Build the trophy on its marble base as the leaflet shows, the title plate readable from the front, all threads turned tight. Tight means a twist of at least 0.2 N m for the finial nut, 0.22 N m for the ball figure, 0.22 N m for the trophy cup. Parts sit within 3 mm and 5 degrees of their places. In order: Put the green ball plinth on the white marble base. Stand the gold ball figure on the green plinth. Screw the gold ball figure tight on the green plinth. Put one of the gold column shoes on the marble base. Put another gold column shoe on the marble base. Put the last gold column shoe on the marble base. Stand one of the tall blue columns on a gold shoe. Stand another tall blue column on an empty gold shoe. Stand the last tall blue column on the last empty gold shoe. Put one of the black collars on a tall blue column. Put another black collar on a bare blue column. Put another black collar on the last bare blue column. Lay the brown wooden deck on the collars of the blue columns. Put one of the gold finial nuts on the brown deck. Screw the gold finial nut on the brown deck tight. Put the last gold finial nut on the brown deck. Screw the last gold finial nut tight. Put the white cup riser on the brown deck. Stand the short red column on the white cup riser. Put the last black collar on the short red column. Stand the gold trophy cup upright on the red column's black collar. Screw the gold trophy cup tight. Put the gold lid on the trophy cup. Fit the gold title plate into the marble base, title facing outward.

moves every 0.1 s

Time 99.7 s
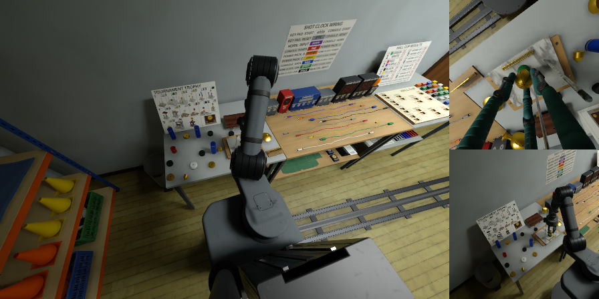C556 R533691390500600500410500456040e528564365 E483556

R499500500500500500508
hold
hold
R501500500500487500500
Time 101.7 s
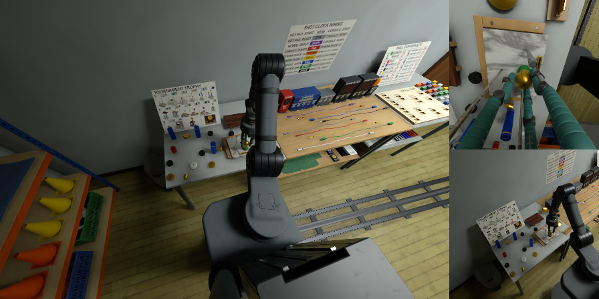C556 R533691390500600500588500452040e533563367 E483556

R500500500500537500500
R500500500500553500500
R500500500500558500500
R500500500500558500500
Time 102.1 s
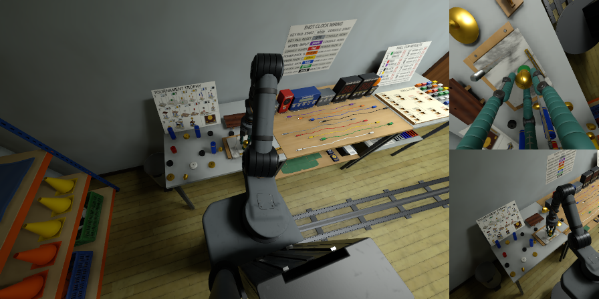C556 R533691390500600500528500404040e532563366 E483556

R500500500500558500500
R500500500500558500500
R500500500500558500500
R500500500500558500500e493502496
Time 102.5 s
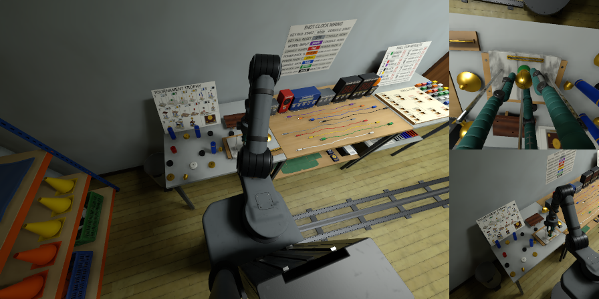C556 R533691390500600500444500417040e530563366 E483556

R500500500500559500500
R500500500500546500500
R500499500500522500500
hold
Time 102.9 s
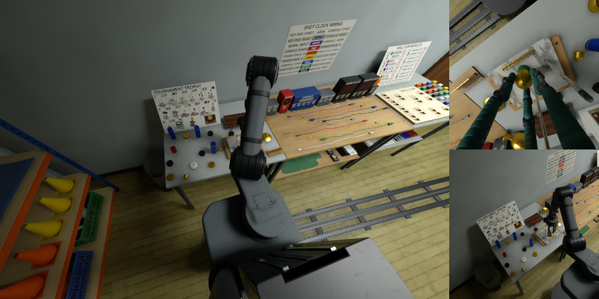C556 R533691390500600500410500457040e528564365 E483556

hold
hold
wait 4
R500498500500500500510
R500498500500500500508
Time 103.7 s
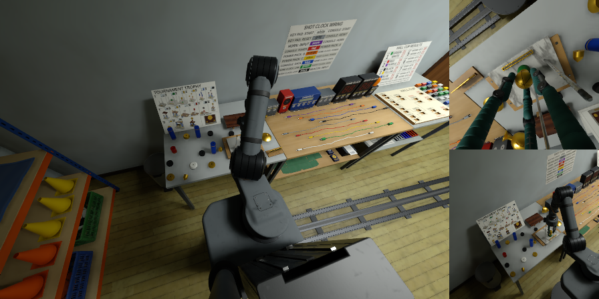C556 R533690390500600500410500457045e528564365 E483556

hold
hold
R500501500500487500500
R500501500500463500500
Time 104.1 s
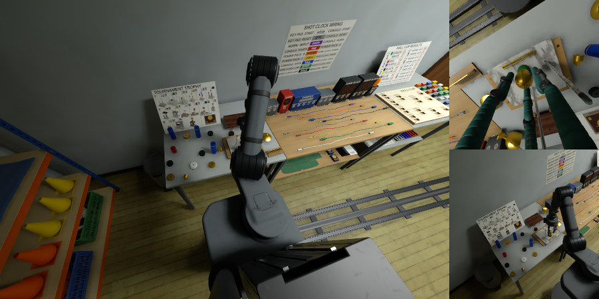C556 R533691390500600500418500443048e529563365 E483556

R500500500500447500500
R500500500500442500500
R500500500500442500500
R500500500500442500500
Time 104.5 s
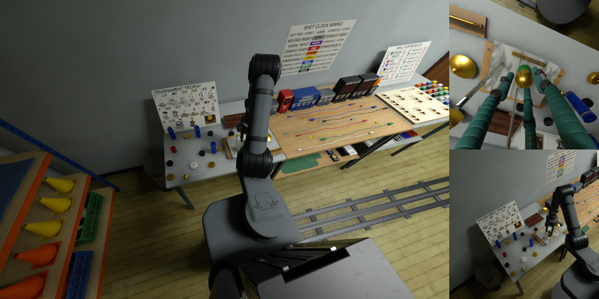C556 R533690390500600500490500400048e530563366 E483556

R500500499499442500500
R500500499499442500500
R500500500500442500500
R500501500500442500500
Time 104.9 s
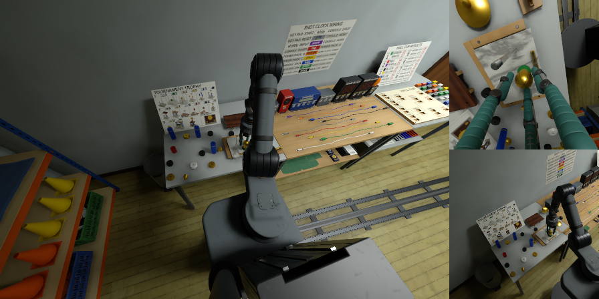C556 R533691390500600500571500429048e532562366 E483556

R500500500500455500486
R500500501500478501500
hold
R500500500500500500500
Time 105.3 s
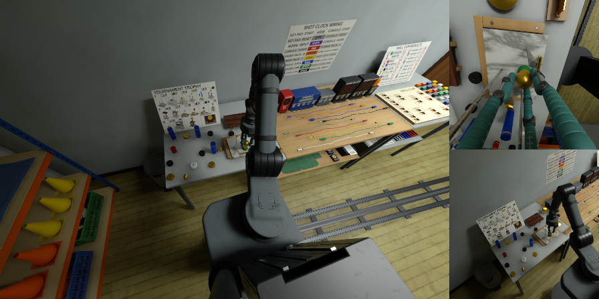C556 R533691390500600500589500454041e533563367 E483556

hold
hold
R500500500500514500500
R500500500500537500500
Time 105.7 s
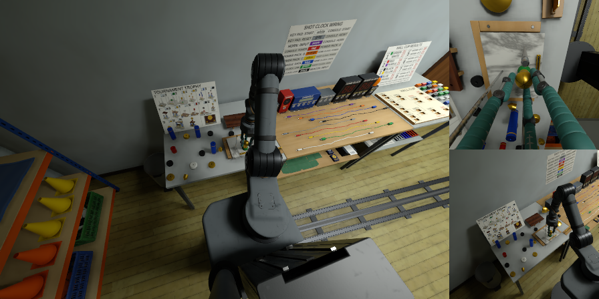C556 R533691390500600500580500440040e533563367 E483556

R500500500500553500500
R500500500500558500500
R500500500500558500500
R500500500500558500500
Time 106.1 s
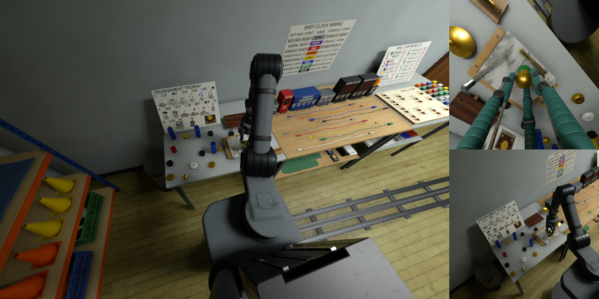C556 R533691390500600500507500400040e531563366 E483556

R500500500500559500500
R500500500500559500500
R500500500500551500500
R500500500500537500500
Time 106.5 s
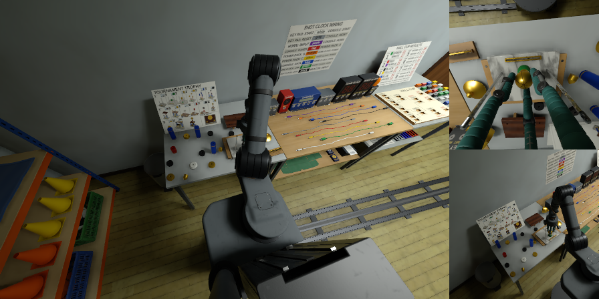C556 R533691390500600500434500424041e530563366 E483556

R500500500500523500500
R500500500500511500500
hold
hold
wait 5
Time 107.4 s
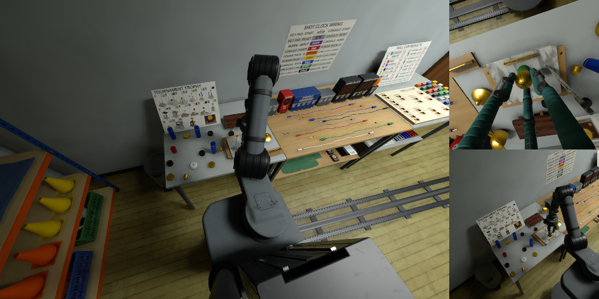C556 R533691390500600499425500434040e529563366 E483556

R500501500500501500516
hold
hold
hold
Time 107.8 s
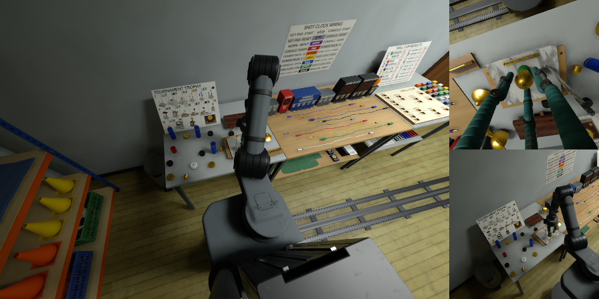C556 R533691390500600499424500434054e529563366 E483556

hold
hold
R500492500
R499479499
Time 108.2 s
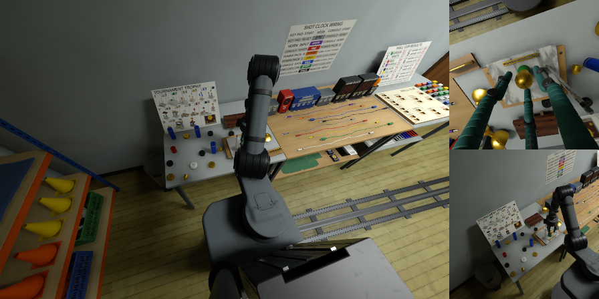C556 R533690390500600500424500435056e529562365 E483556

R496470491500502500514e493478476
R492466480500506500500e488474468
R486474468500510500500
R481491458500513500500
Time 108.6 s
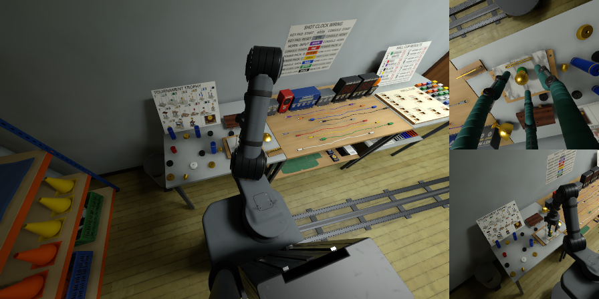C556 R529677382500600501419500441070e525552352 E483556

R479505452499514500500
R478510452499514500500e481496484
R479510455499514500500e480500484
R481509461499512500500e480504482
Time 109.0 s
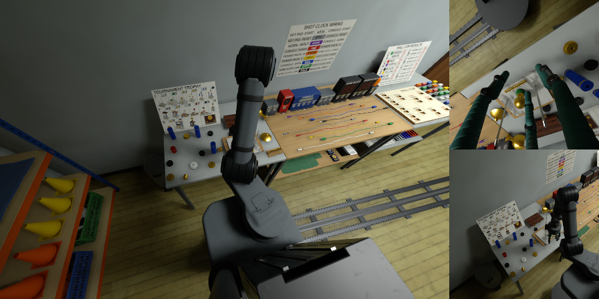C556 R520680362500600501408500460070e517549344 E483556

R483508466499511500500e481505480
R476510471499513500500e476508481
R465513478499517500500
R456515491499520500500e461516487
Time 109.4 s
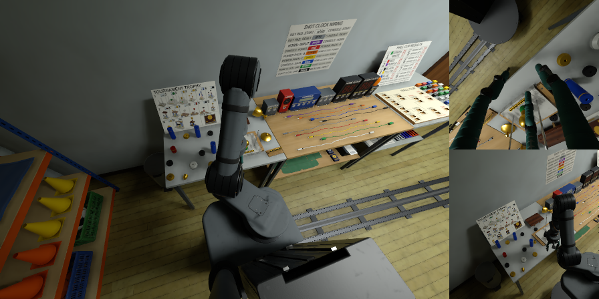C556 R509684349500600500402500480070e507552338 E483556

R453514509500519500500e458518488
R452513518500518500500
R452513524500517500500
R454513527500516501500
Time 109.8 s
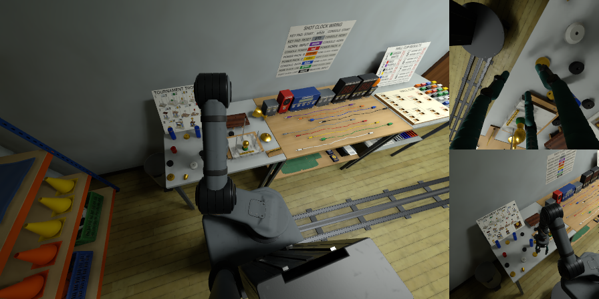C556 R489691356501600499400501508070e490562337 E483556

R455512524501515501500
R464513518501512501500
R478516511501507501500
R490513506501504501500
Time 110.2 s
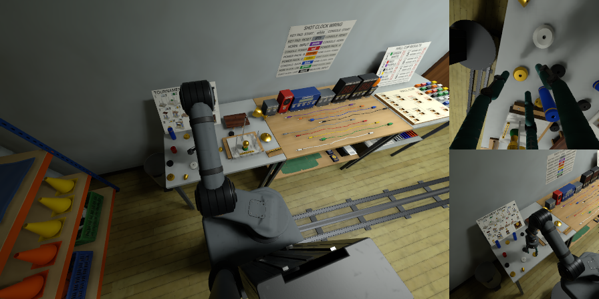C556 R475698363501600499403501526070e480570341 E483556

hold
hold
hold
hold
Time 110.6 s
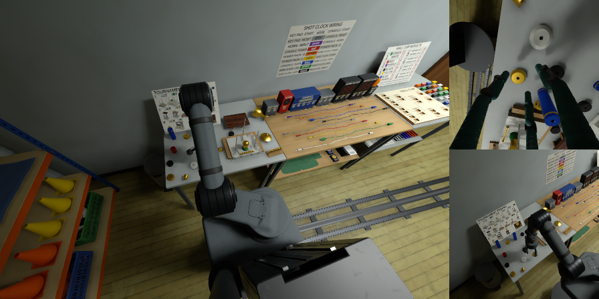C556 R473699364500600500404500527070e479571342 E483556

hold
hold
R500511500
R499521500
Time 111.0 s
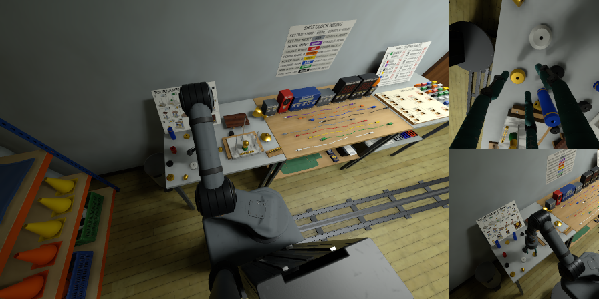C556 R473701364500600500404500527070e479572343 E483556

R499522500
R499516500
R500511499
R500507499
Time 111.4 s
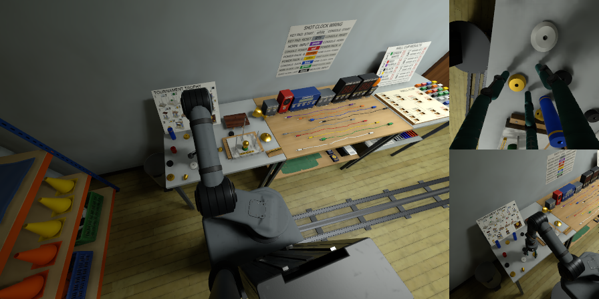C556 R473708364500600500404500527070e478578346 E483556

hold
hold
R500500500500499500479
hold
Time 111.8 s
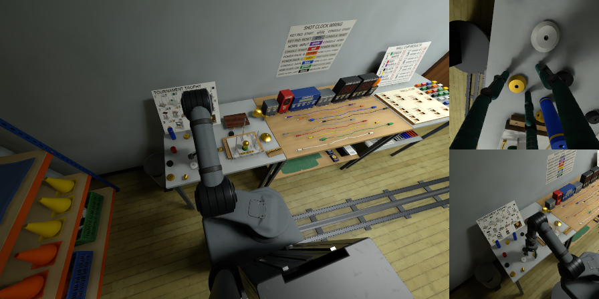C556 R473709364500600500404500527069e478579346 E483556

hold
hold
hold
hold
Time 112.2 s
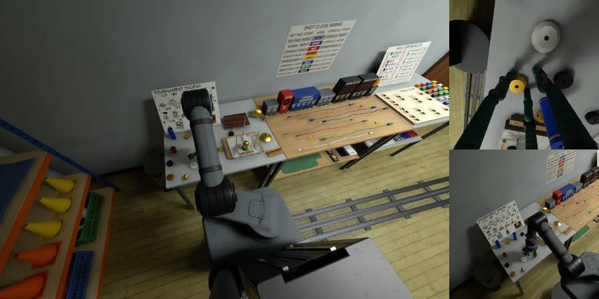C556 R473709364500600500404500526051e478579346 E483556

hold
hold
R500486500
R500470500
R500457500
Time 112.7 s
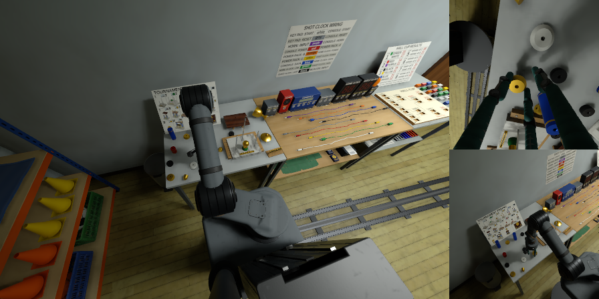C556 R473701364500600500404500526051e478574343 E483556

R501450500500501500500
R506448505500504500500
R514451511499507500500
R524459520499512500500
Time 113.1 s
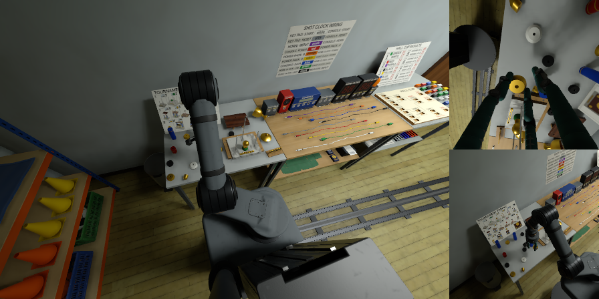C556 R477679367500600501406499534051e483558334 E483556

R531466527499517500500
R535469530499519500500
R536470531499520500500
R536470530499520500500
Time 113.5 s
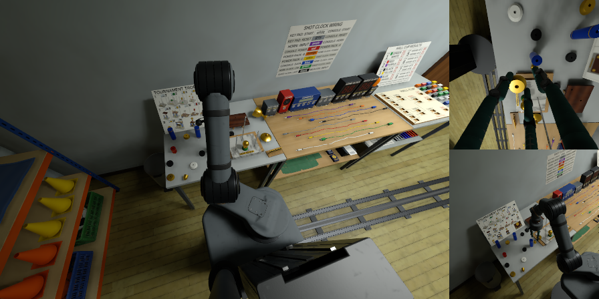C556 R492665380499600500419499559051e493553335 E483556

R536470530500520500500
R536470531500520500500
R536470531500519500500e520503512
R536470531500519500500
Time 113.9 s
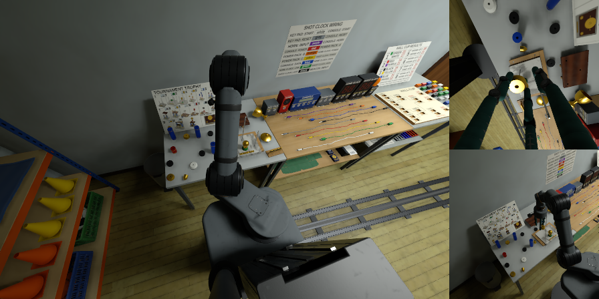C556 R507652393499600500439499579051e502551339 E483556

R536470530500520500500
R536470531500520500500
R535472530500519500500
R531480527500517500500
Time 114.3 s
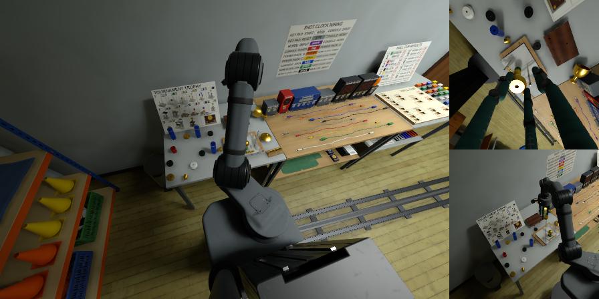C556 R522639405499600500464500593051e512553347 E483556

R526491522500514500500
R516506514500509500500
R507516507
R502513503501501500500
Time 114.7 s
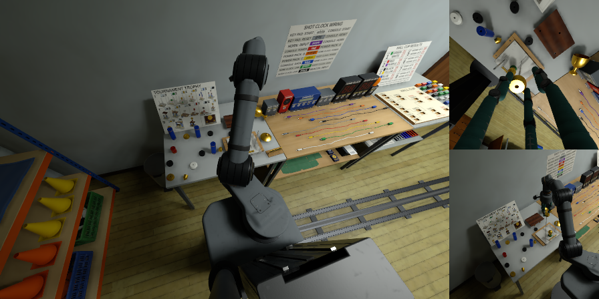C556 R527642410499600499475500597051e517557353 E483556

hold
hold
hold
hold
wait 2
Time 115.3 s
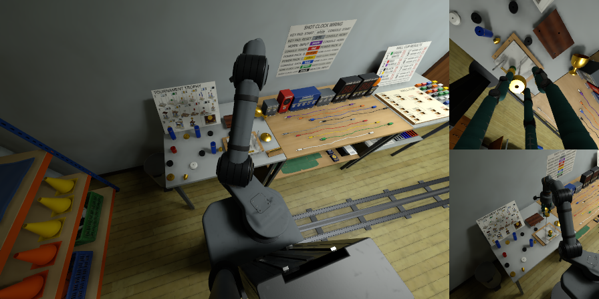C556 R528642411499600500475499597051e517558353 E483556

R500501500
R499503501
R499505501
R500505501500500499500
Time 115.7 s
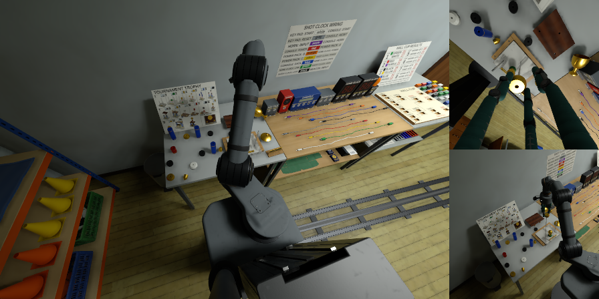C556 R527644411499600500475500597051e517558354 E483556

R500505500
R500504500
R500503500
hold
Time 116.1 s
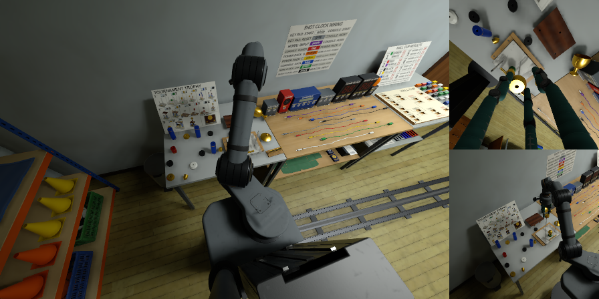C556 R527645411500600500475500597051e517559354 E483556

hold
hold
R500510500
R500521500499500500500
R500527500496500499500
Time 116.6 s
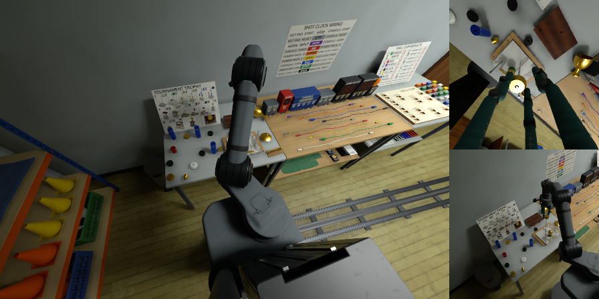C556 R527650411500600500475500597051e517560356 E483556

R500527501493500498500
R500527501491500498500
R500528501490500498500
R500528501490500497500
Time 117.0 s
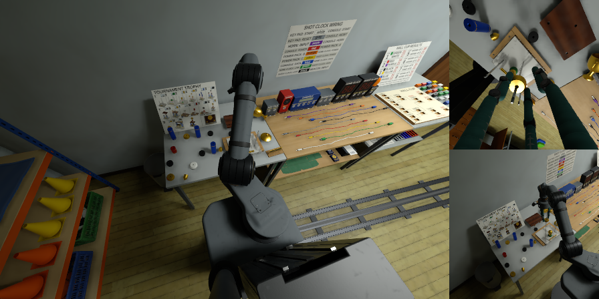C556 R527662411503599487475514596051e518570366 E483556

R500528501491500497500
R500528500493500498500
R500527500496500499500
R500527500498500500500
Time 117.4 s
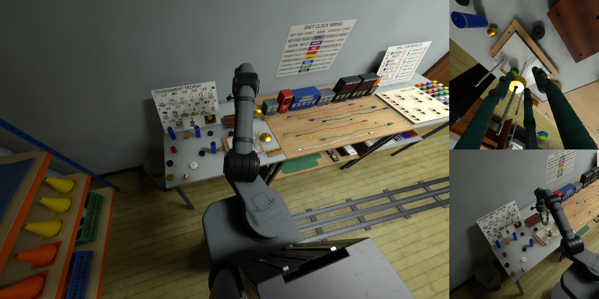C556 R527674411507597475476526593051e518582374 E483556

R500528500
R500528500
R500527500
R500527500
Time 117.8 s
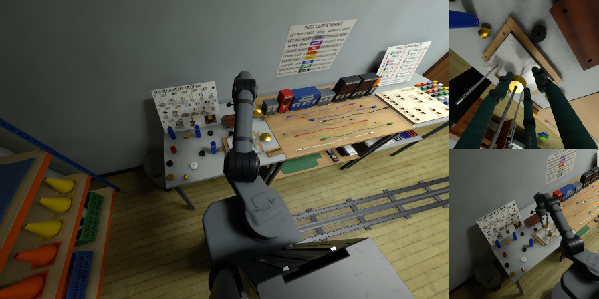C556 R527686411506596474476527593051e519590377 E483556

R500527501
R500523501
R500518500
R500514500
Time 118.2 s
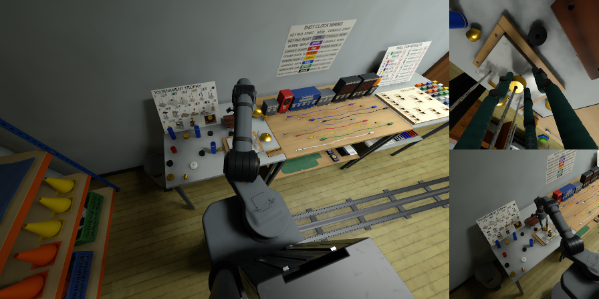C556 R527696411506596474476527593051e519596379 E483556

R500513501
R500512501
R500511500500500500510
R500507500
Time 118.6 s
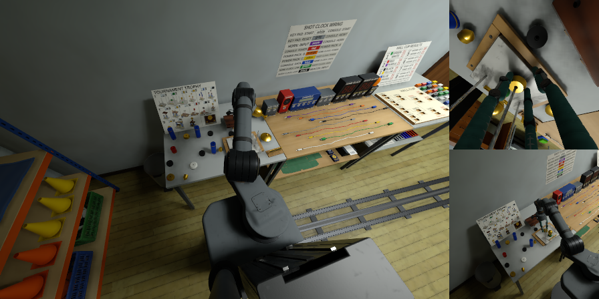C556 R527701411506596474476526593052e519600380 E483556

hold
R500499501501500500500
R500499500
hold
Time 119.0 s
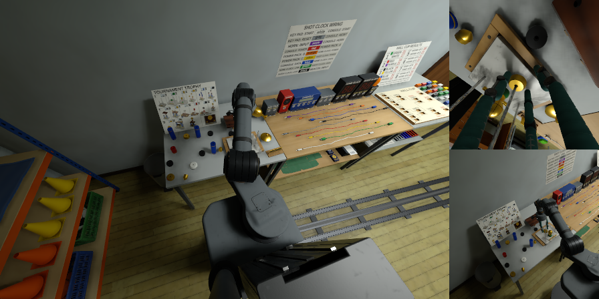C556 R527702412506597475476526594061e519600379 E483556

hold
hold
R498488503
R495474506500499500504
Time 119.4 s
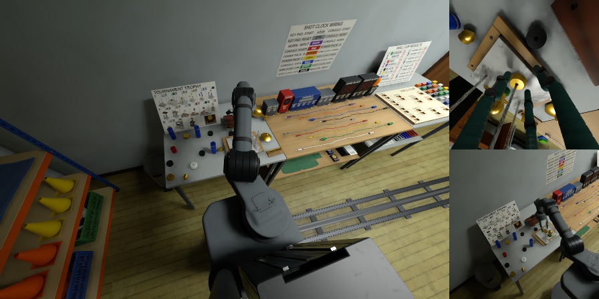C556 R527698412506597475475526594061e519599379 E483556

R485464505500496501500
R474463501501491503500e483477492
R461473495501486504500
R453485489501483504500
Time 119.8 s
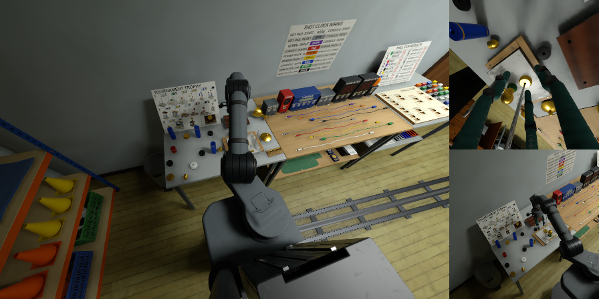C556 R514685412506597478460522589065e512589376 E483556

R450493486501482504500
R450497485502482505500
R450498484502482505500
R449498484502481504500
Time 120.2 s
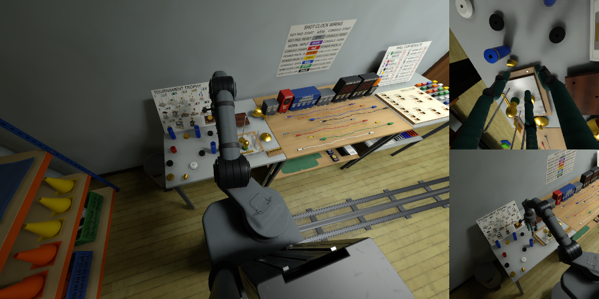C556 R492683405505598483435516575065e497582369 E483556

R449498484502481504500
R450498483502481504500
R452497480502482504500
R453497476502482503500
